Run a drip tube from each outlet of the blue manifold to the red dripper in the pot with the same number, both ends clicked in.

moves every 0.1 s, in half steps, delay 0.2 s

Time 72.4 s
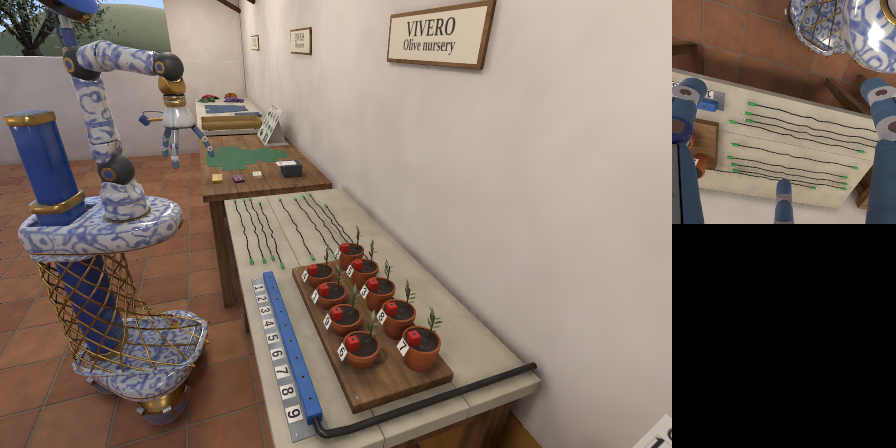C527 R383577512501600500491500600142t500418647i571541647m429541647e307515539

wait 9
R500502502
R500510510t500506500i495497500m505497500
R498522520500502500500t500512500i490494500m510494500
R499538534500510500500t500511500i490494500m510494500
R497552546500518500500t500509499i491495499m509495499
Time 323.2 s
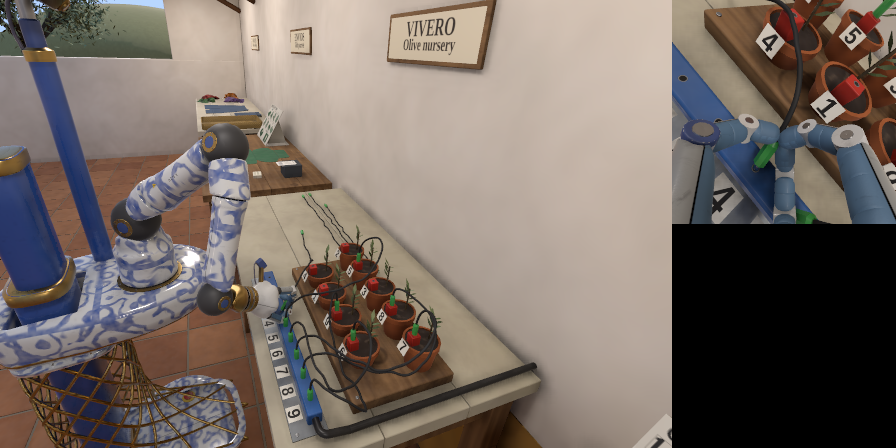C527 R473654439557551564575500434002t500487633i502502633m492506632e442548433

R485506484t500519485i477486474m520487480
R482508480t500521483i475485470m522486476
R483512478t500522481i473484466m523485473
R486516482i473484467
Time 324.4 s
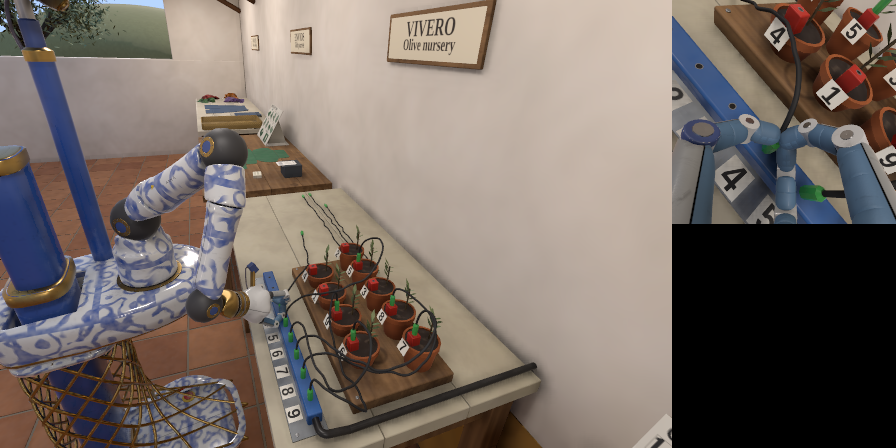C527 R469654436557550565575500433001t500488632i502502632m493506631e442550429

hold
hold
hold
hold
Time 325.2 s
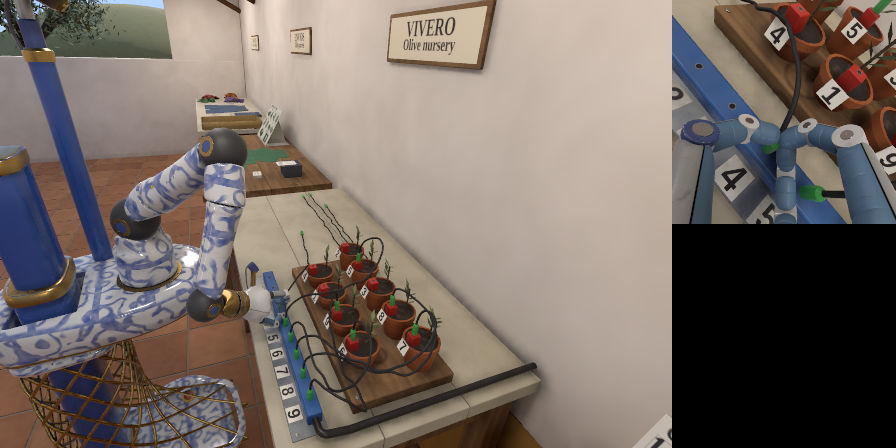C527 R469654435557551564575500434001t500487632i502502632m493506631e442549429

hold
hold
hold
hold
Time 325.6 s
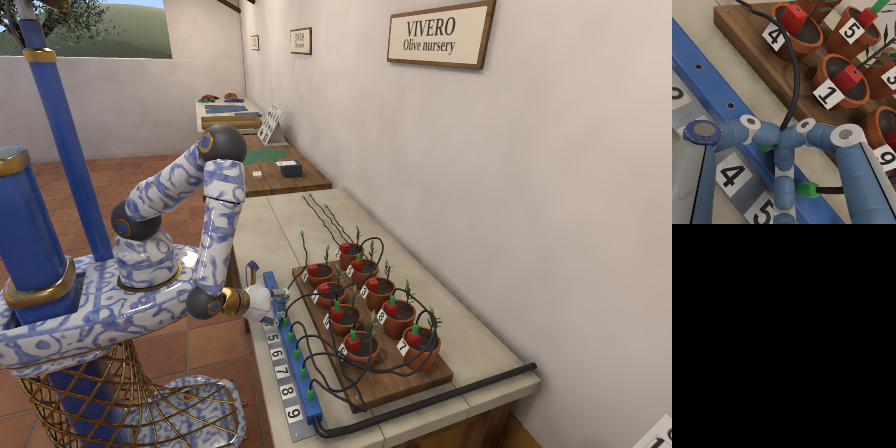C527 R469653435557552564575500433000t500488633i502500632m493504631e441548430

hold
hold
hold
hold
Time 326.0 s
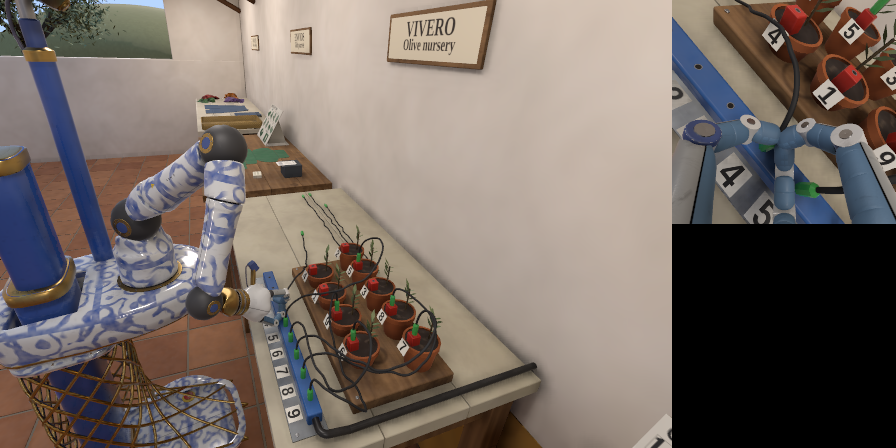C527 R469653435557551564575500433000t500488633i502500632m493504631e442548430

hold
hold
hold
R501506498i473485469
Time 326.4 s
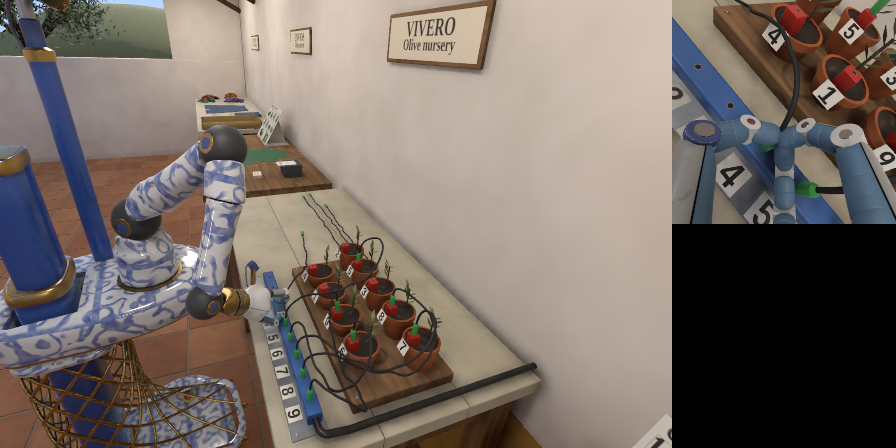C527 R469653435557551564575500433000t500488633i502500632m493504631e442548430

R501512498i474486470m522487475
R499508497t500514488i482490480m516491483
R499502497t500500497i501501495m500499495
R499500497t500489501i516510500m489506501
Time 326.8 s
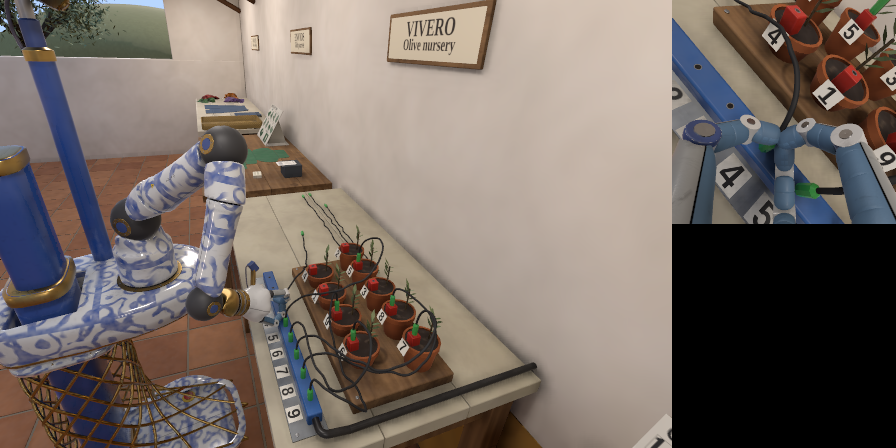C527 R469653435557551564575500434000t500488633i502500632m493505631e442549430

R496498494t500488501i519511501m488507502
R489488485t500489501i520511502
R482480480t500496500i509505502
R479466481t500500499i502501501
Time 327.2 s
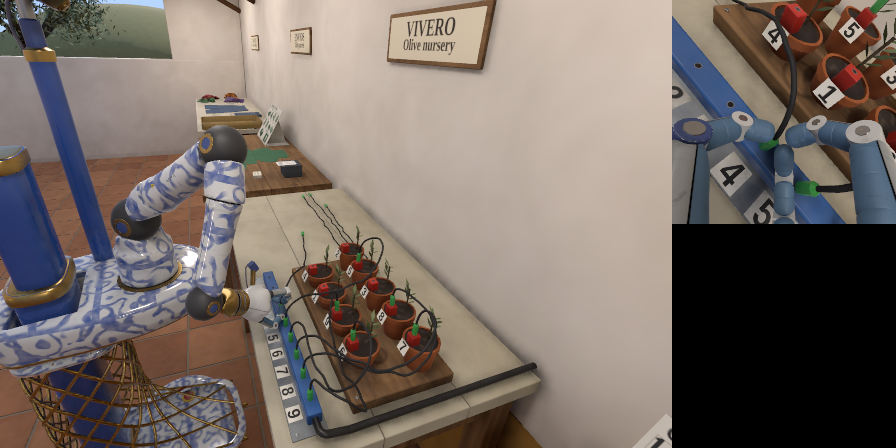C527 R468653434557551564575500433024t500478633i516509632m484510632e441548429

R483450487502498501500
R491430507500492504500t500501500i498499500
R499418530497484507500
R505434560493470512500
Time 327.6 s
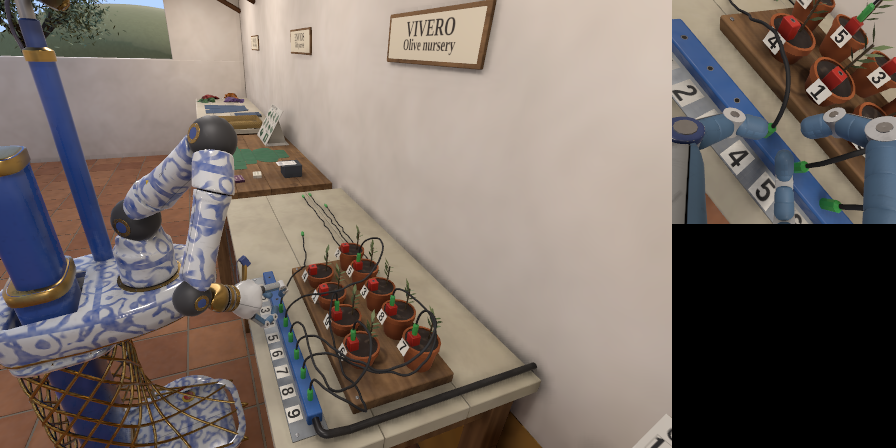C527 R464644430556552565575501434031t500476632i521512633m481511633e433538431

R510460585488452521500
R514484604479432526500
R513498612473418526500e505506583
R512504614467414519500e513516589
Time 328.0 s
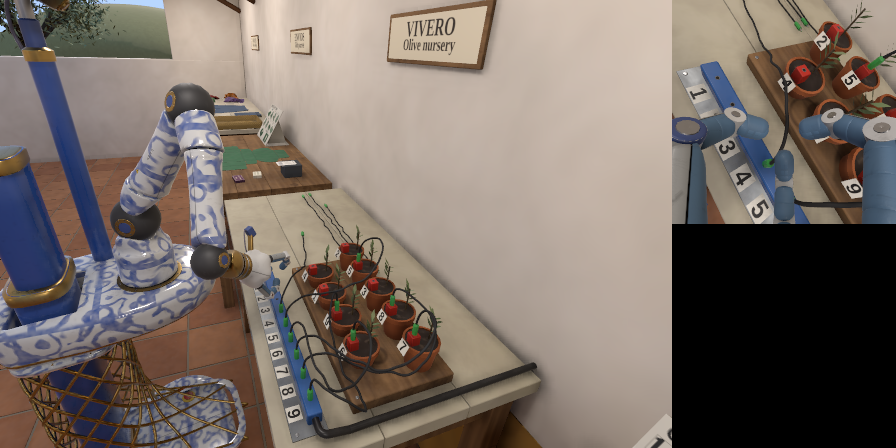C527 R465632446528563573591507459030t500477633i520512633m481512633e422528446

R512506616463412512500
R510508613463414503500
R508508614464416495500
R505506615467418485500
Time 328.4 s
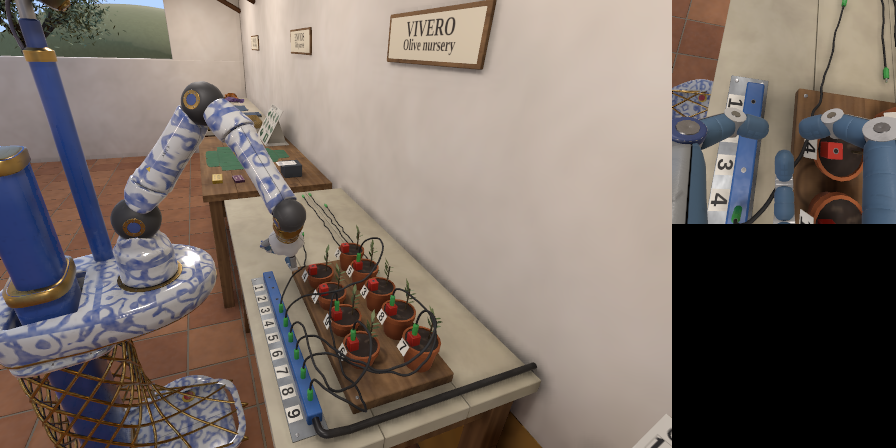C527 R466633471475581553596517520030t500477633i520511633m481512633e424532466

R503506615472418477500
R502506612481418471500e461512575
R502506612487418467500
R501506610496420464500
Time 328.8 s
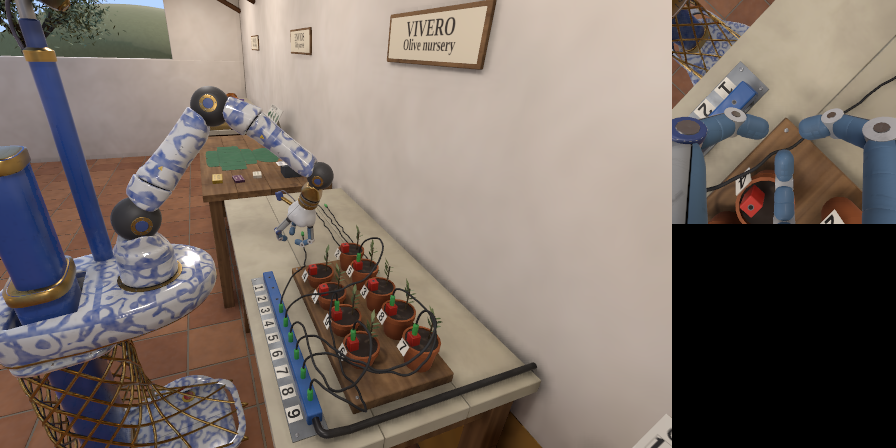C527 R468635495466593510568517571030t500477633i520511633m481512633e418536484

R500506607506420466500
R501508610513420473500
R502508612514418480500
R504510613512416490500
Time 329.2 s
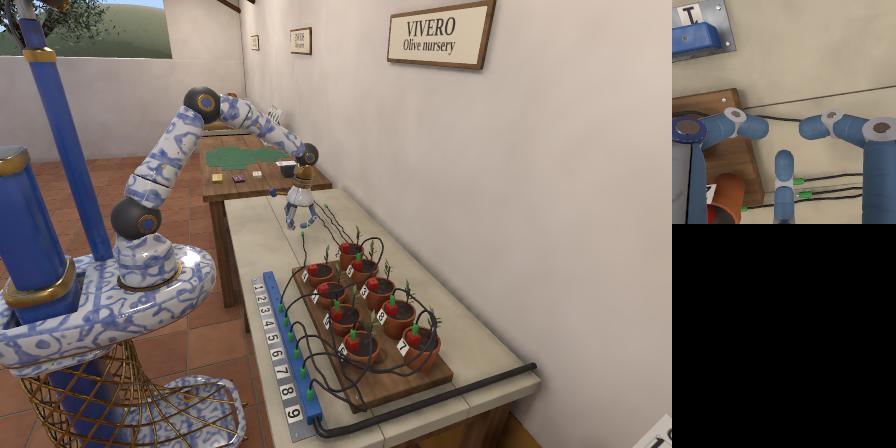C527 R469636519491599495516507598030t500477633i520511633m481512633e410536492

R505512617508418497500e517544539
R508518621505430498500e523562552
R505528615503446499500
R506546592502466501500
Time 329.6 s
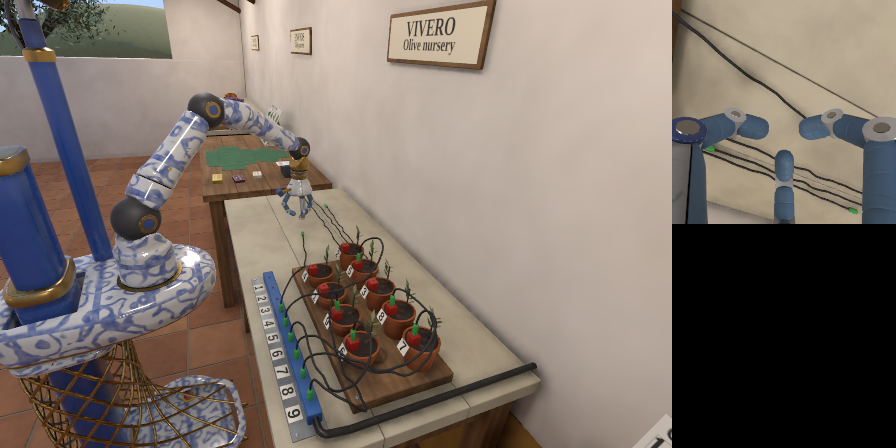C527 R470638546500600499455501589030t500477633i520511633m481512633e413546501

R505558566502484501500
R504552536
R503538510
R503520499
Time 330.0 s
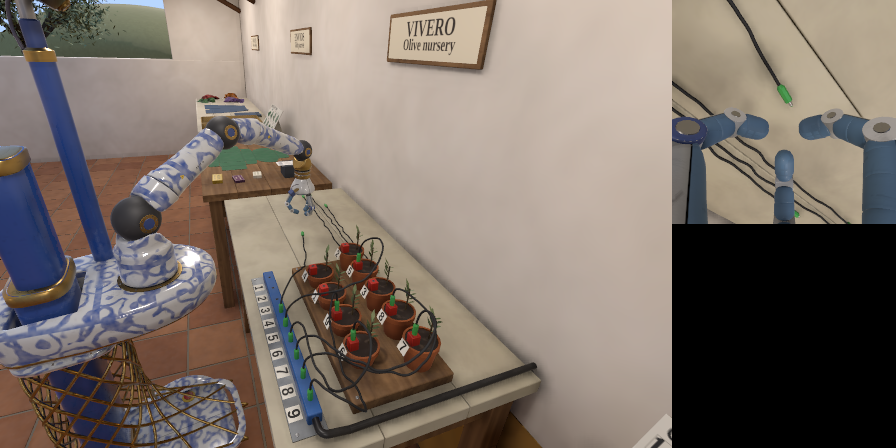C527 R471648565500600499436501577030t500477633i520512633m481512633e418562510

hold
hold
hold
R502510490
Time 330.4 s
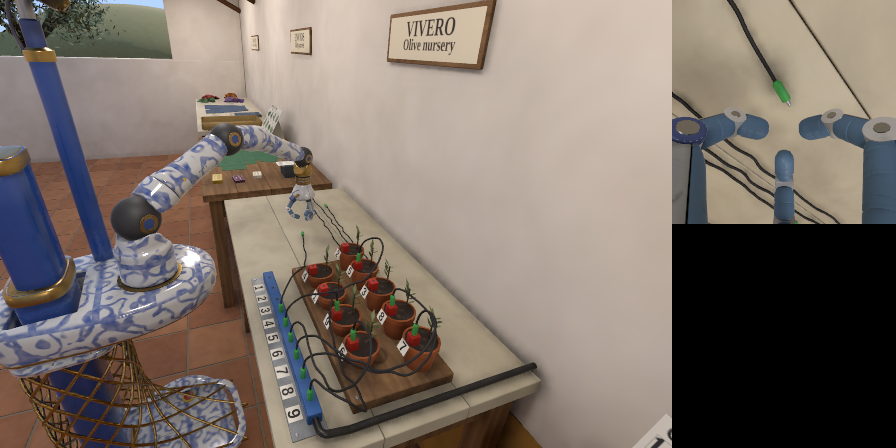C527 R471652566500600500436500577030t500477633i520512633m481512633e418563510

R505522482
R505536476
R504546472
R503544475
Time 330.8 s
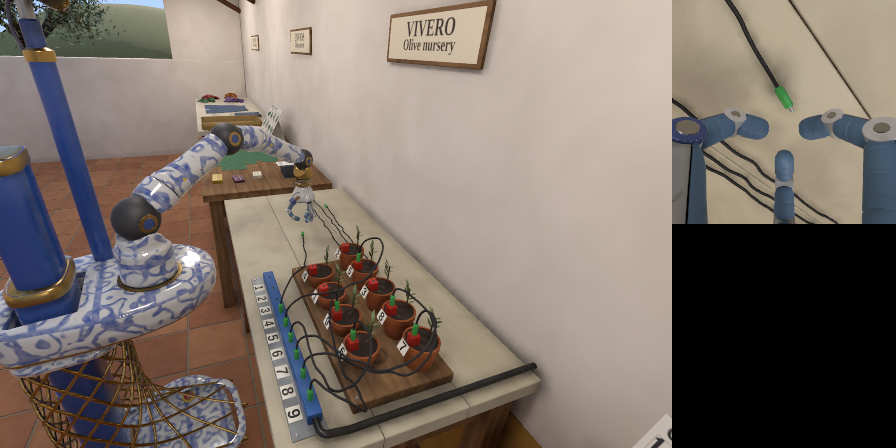C527 R472656563500600500437500577030t500477633i520512633m481512633e419562510

R503538482
R502536490
R500532494
R501526498
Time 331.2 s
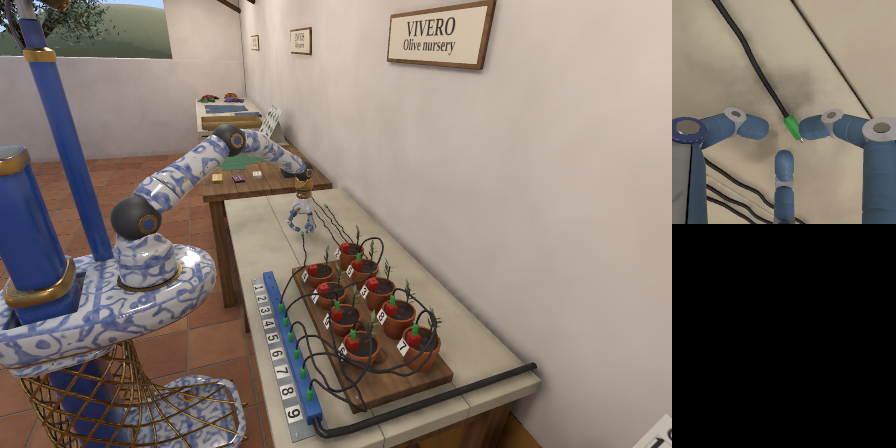C527 R472665559500600500437500577030t500477633i520511633m481512633e421565510

R500520500
R500510500
Rt500502501i498499501m502499501
Rt500504501i496498501m503498501
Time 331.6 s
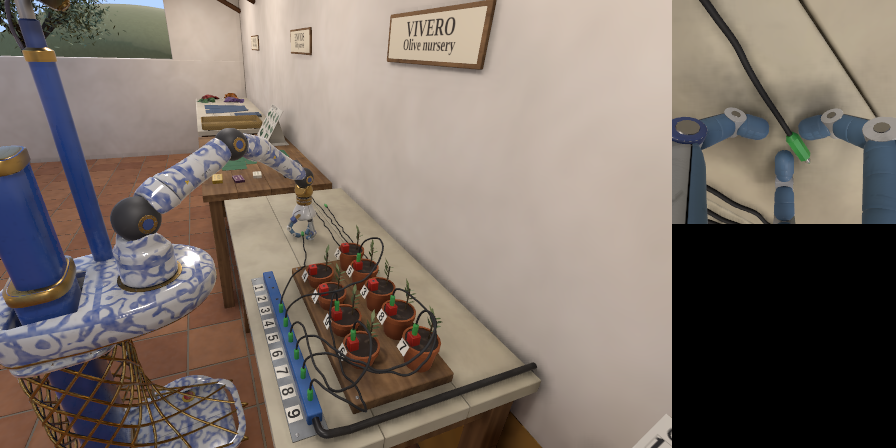C527 R472670558500600500437500577030t500477632i520511632m481511632e421566510

hold
Rt500504501i496498501m503498501
Ri496498501m503498501
Rt500503501i496498501m503498501
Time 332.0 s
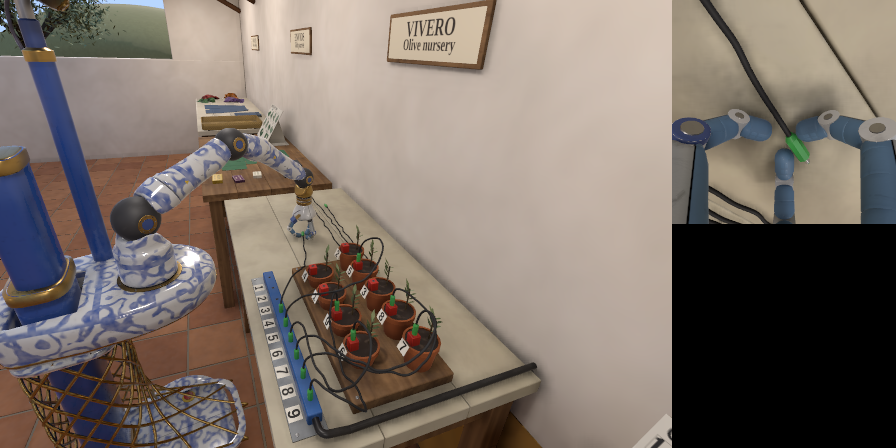C527 R472670558500600500437500577023t500480632i516510632m484510632e421566510

Rt500504500i501500500m500500501
Rt500504500
Rt500504500
Rt500504501i501501501
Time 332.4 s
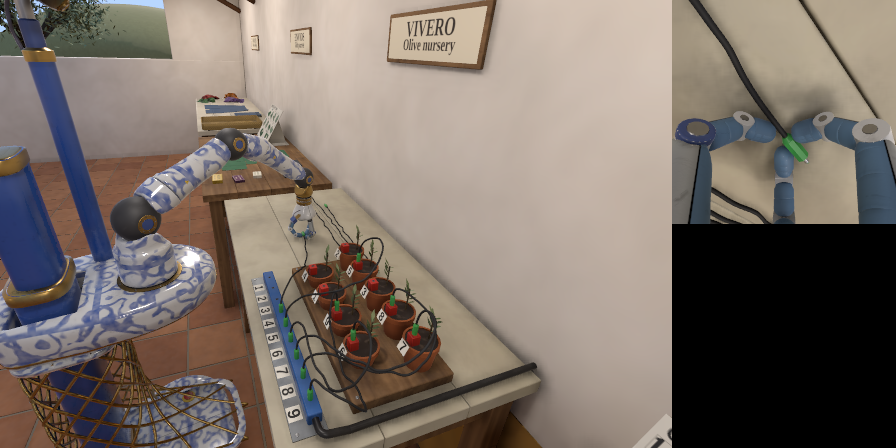C527 R472670558500600500437500577017t500485632i514508632m485509632e421566510

R498508499
Rt500504501
hold
Rt500504501m499500501
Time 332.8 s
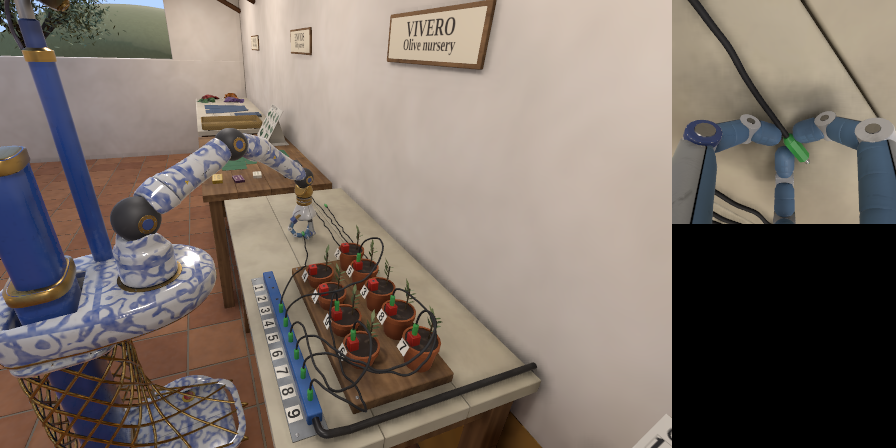C527 R473670558501600500437500577015t500489632i515509632m485509632e421566510

Rt500504501
Rt500504501
Rt500504501
Rt500504501
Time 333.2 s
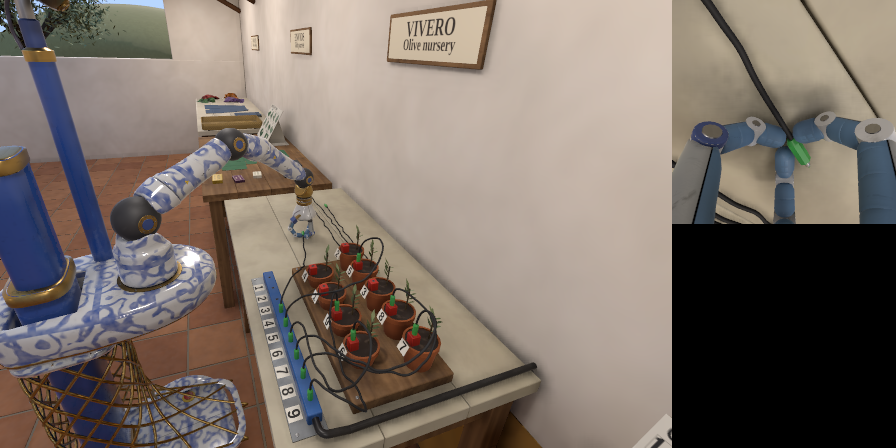C527 R473670558500600500437500577011t500494632i515509632m485509632e421566510

Rt500501499i498499499m501498499
Rt500505496i492495495m508494495
Rt500509493i486491491m514491491
Rt500510493i486491490m514492491
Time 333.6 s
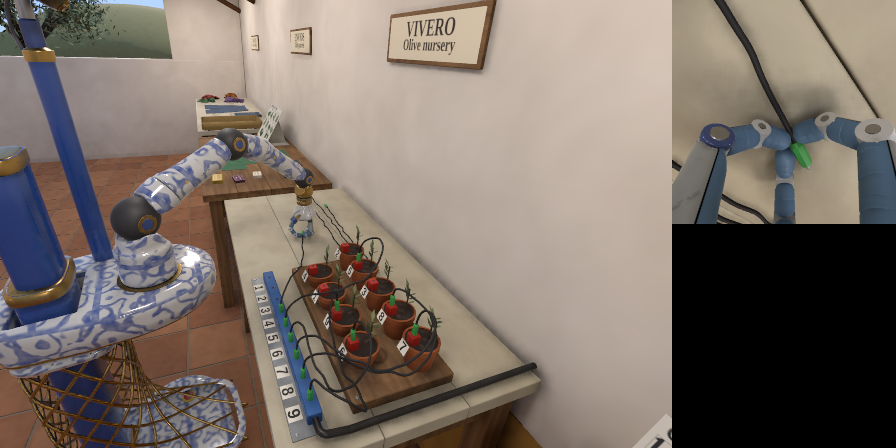C527 R472670558500600500437500577008t500498631i514509631m486509631e421566510

Ri487491491
hold
hold
R499488502
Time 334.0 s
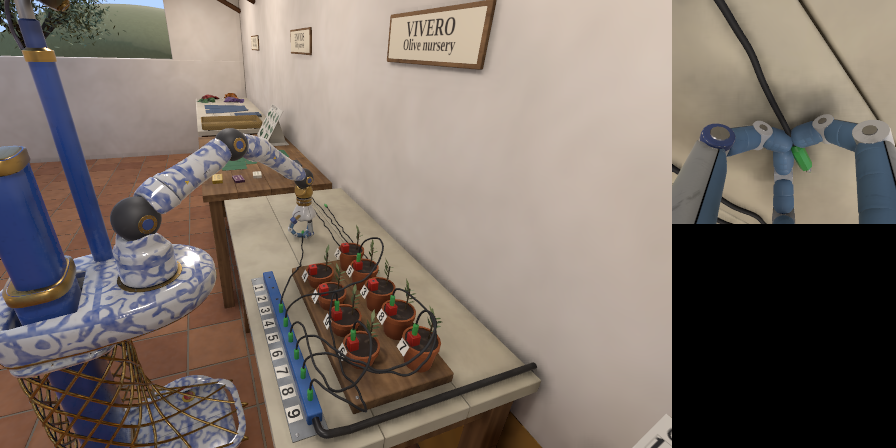C527 R472670558500600500436500577002t500499630i512509630m490505629e421567510

R497468501
R487440495e478456490
R473420487t500506496i491493494m507497496e466436483
R448412478500498500500t500505497i492494496m505498497e452418473
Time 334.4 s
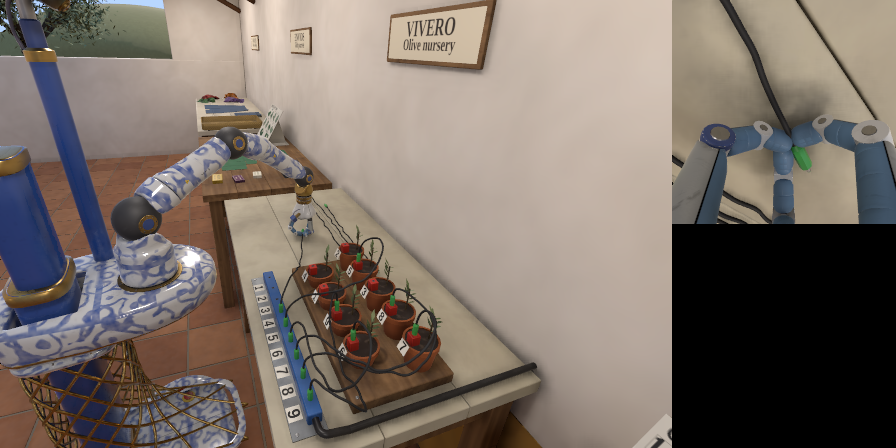C527 R472666558500600500436500577002t500499630i512509630m490505629e419561509

R428412470t500506496i491493494m507497496
R417416466499496502500t500508494i489492492m509496494
R414418463497494501500t500509493i487491490m510495492
R418416456494492500500t500510492i486490489m512494491
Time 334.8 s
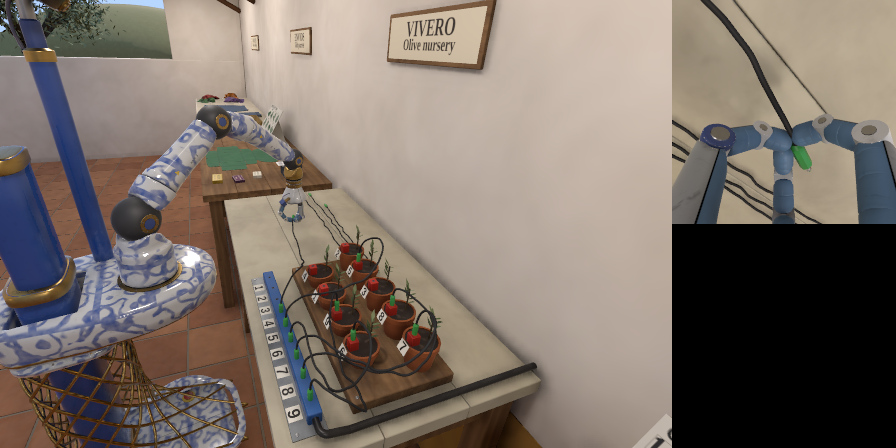C527 R459647553501600501435500576002t500499631i512509631m490505630e407542501

R427414449491492501500
R442414437487490499500
R457412428484488498500
R473412419480488497500
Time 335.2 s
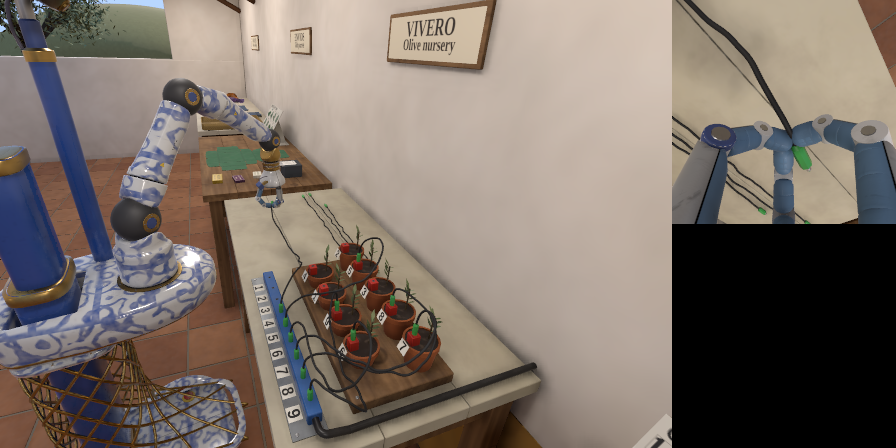C527 R442628543502600497431503572002t500499631i512509631m490505630e394527486

R490416413478490496500
R505420408477490493500
R515422405475488493500
R519424405475488493500
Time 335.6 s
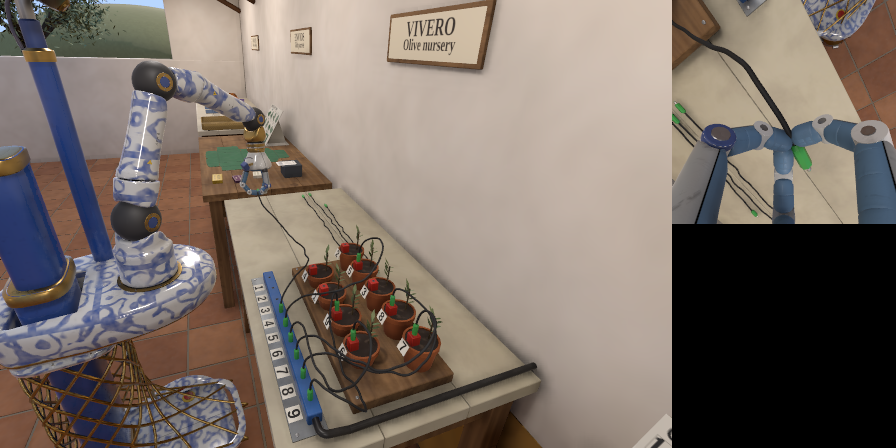C527 R437609524506599485425515565002t500499631i512509631m490505630e387519471

R524428402475490493500
R531434401476490491500
R536440400476488489500
R544448397476488489500
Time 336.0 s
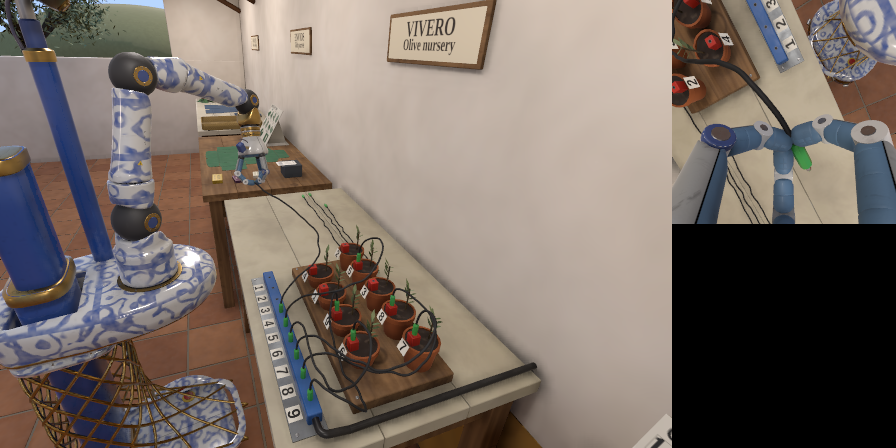C527 R442593502514594469421530554002t500499631i512509631m491505630e383516458

R551458395478488490500
R561470397478490490500
R567480397477490487500
R571488399477488487500
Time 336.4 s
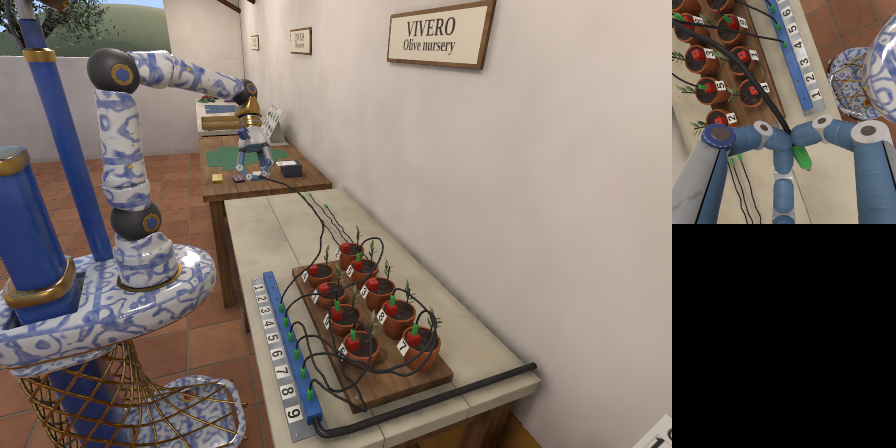C527 R453582476526586456420545540002t500499631i512509631m491505630e380515448

R572494401479488488500
R576502403480488486500
R579510410480488484500
R576530430482488485500
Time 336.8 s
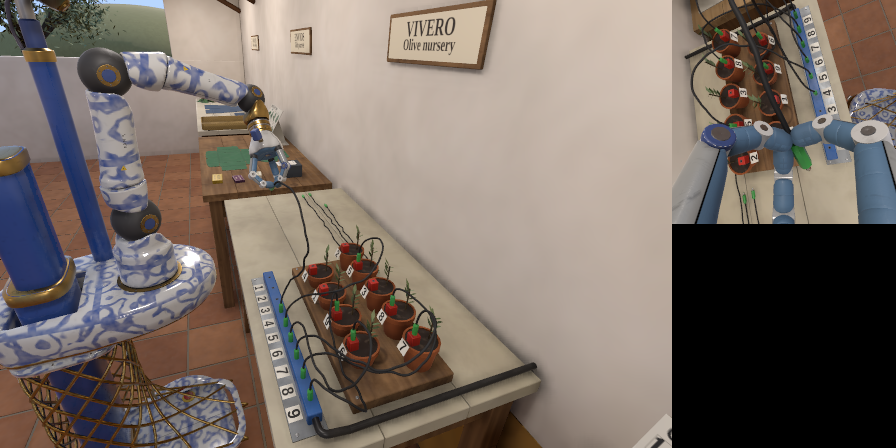C527 R467581456536577447421555527001t500499631i512509631m491505630e380515445

R569552458482490487500
R560576495482490485500
R549594527484488485500e555518592
R535602550486490486500e558530607
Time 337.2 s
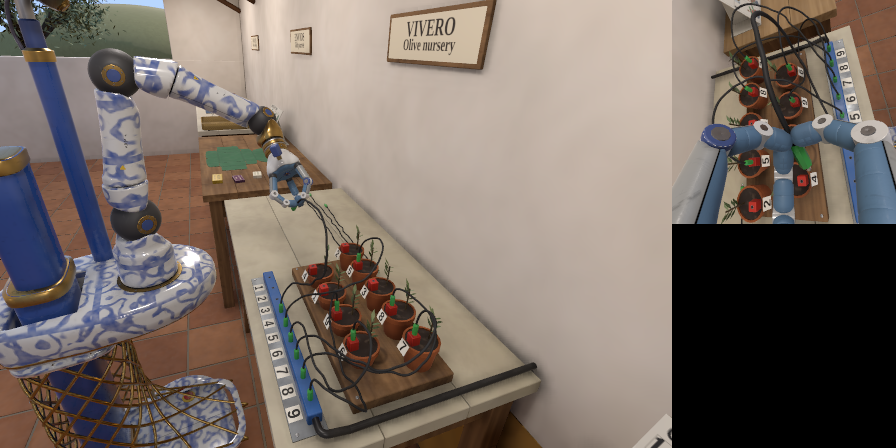C527 R483589444547565441426565513001t500499631i512509631m491505630e388516455

R524602565488492487500e554542612
R522600566491492490500
R521596564494494493500
R515586546
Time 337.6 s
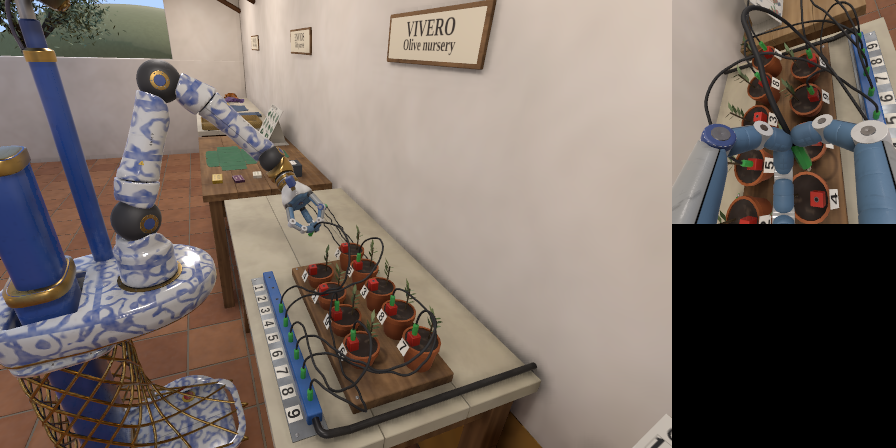C527 R491612455556554438431573501001t500499631i512509631m491505630e400525479

R508572529501498498500
R505552515
R502534505
R500518500t500509494i488491492m510495493
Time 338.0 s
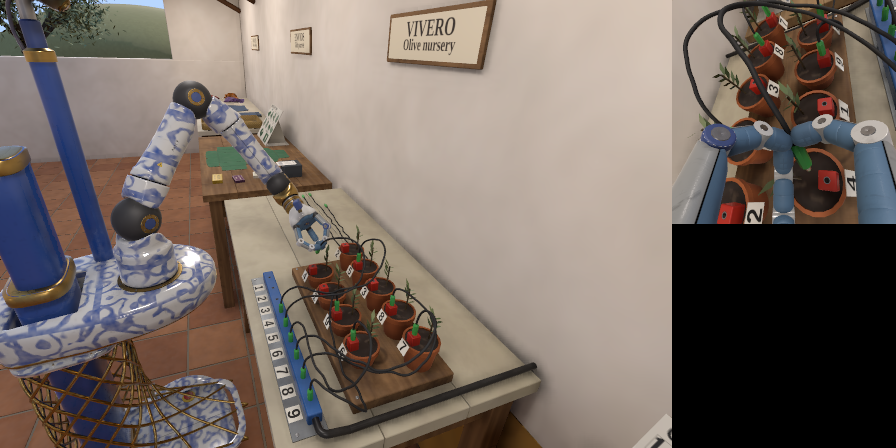C527 R494630464559551437433574499001t500499631i512509631m491505630e407535493

Rm509495493
hold
Rm510495493
R500500500
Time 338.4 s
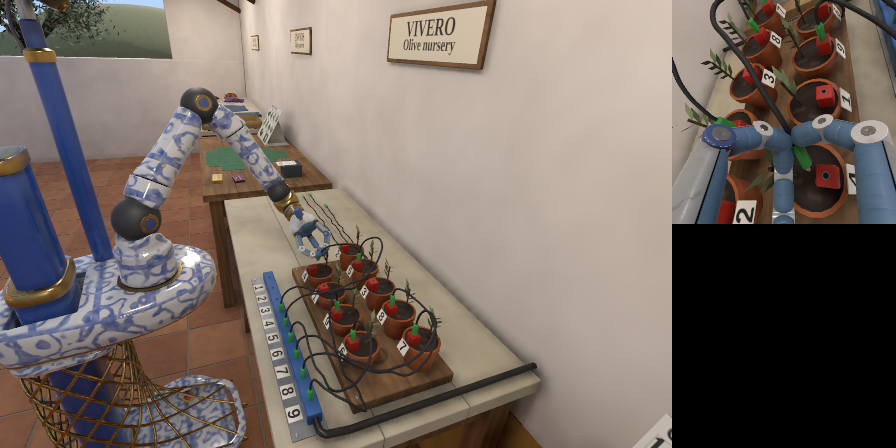C527 R494633464559552438433574499002t500500631i512509631m490505630e408537494

R498502499t500511491i485489488m513493490
R490508498t500516486i479486481m519490483
R482514495t500517485i478485480m520489482
R486516497i478485479m520489481
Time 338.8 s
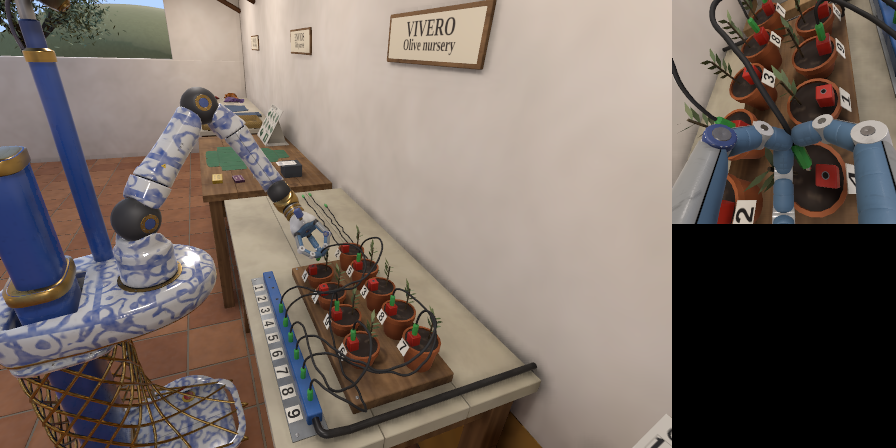C527 R494633464559552438433574499001t500500631i511509631m491505630e408537494

R492518499t500517485i478484479m520488480
R497520501i477484478m521488479
R501520503t500517484
R500516504t500518483i476483476m522487477
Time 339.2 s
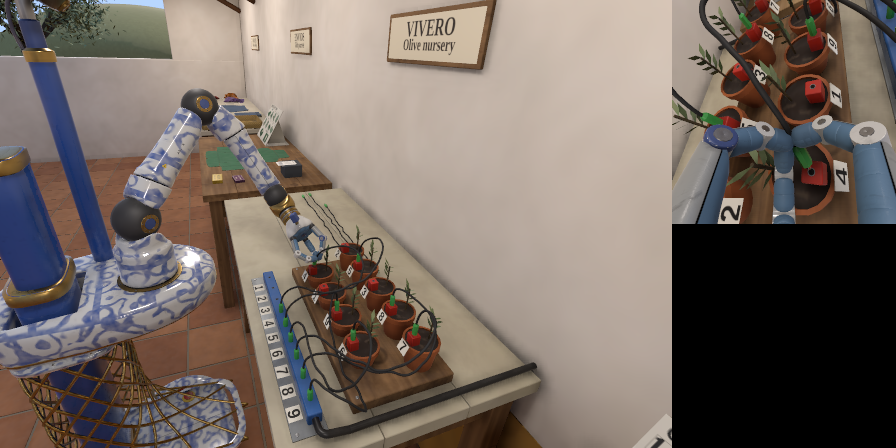C527 R491637464559552438433574499001t500501631i511509631m491505630e408539497

R495514507t500519482i475483475m523487476
R491510512
R489510517
R488510521i475484474
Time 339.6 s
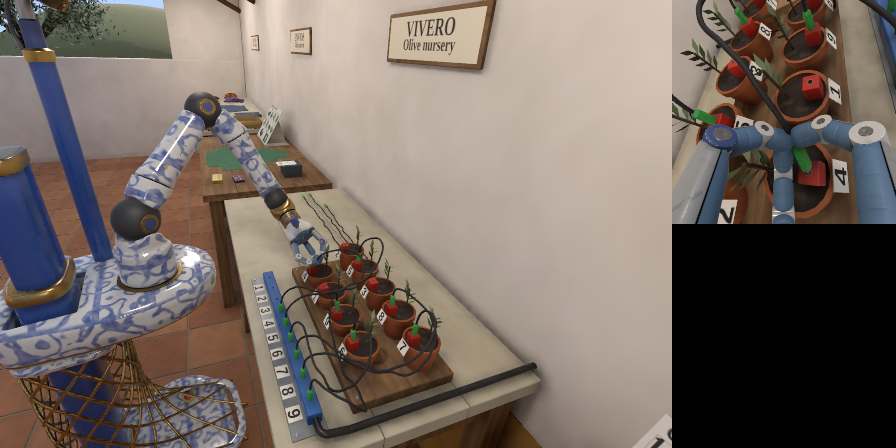C527 R491639463559552438433574499000t500500631i511508632m491504631e409540497

R484512524t500521481
R486516527
R487520523
R490530520
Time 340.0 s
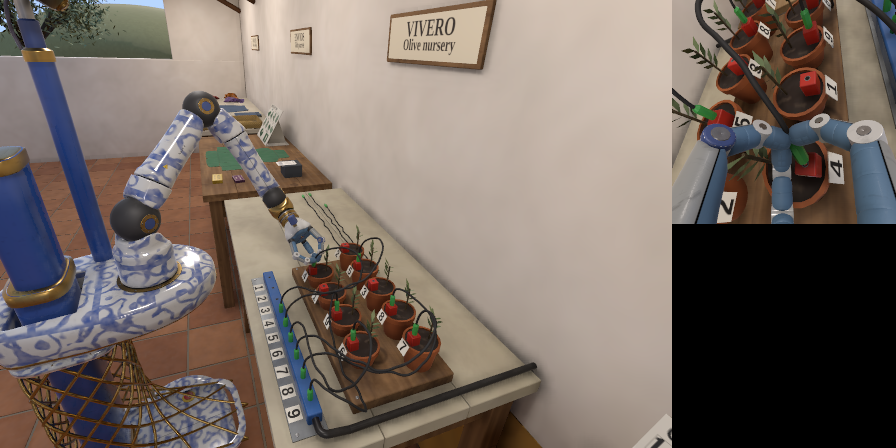C527 R489639466559552437433574499000t500498632i511506632m491502631e407540498

R493536512
R493536508501498503500
R495532502
R498528499
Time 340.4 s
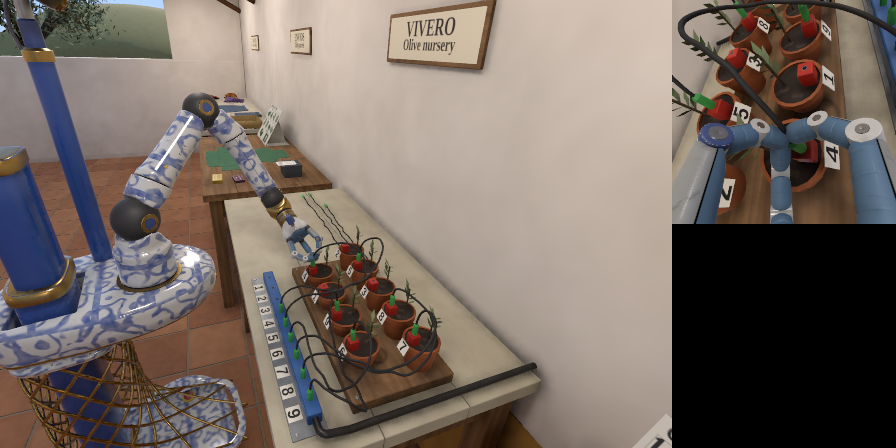C527 R488641468559551437434575498001t500495632i512502631m491500631e407541500

R501528498i473491476
R499528502
R499528504
hold
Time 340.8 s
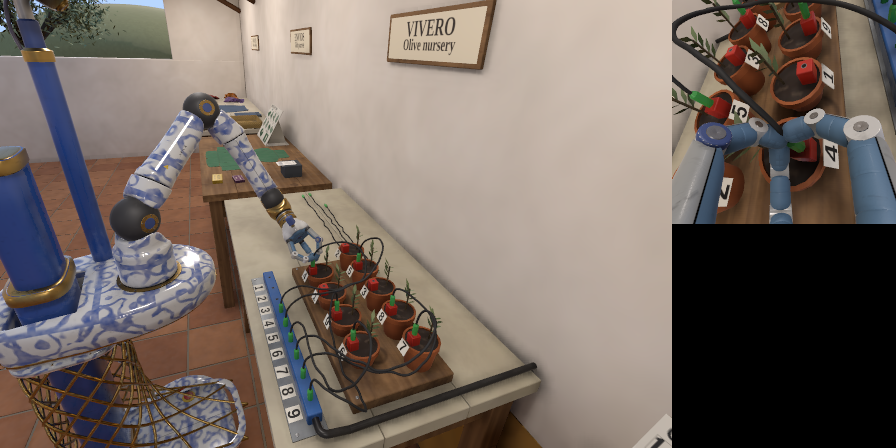C527 R488641468559552438433574498002t500495631i512500630m491500631e407541499

R499528504
hold
hold
hold
